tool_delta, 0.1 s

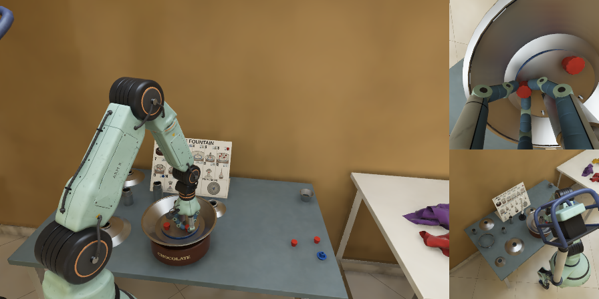R -111 773 809, 0 100 0, -38 0 92, 20, tips 0 -18 145, 17 6 145, -12 11 144. Base. Camera 913, 2 47 88, 100 -4 0

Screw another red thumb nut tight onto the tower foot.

R502499500500500481501t500499500i501500500m499500500 B500500500
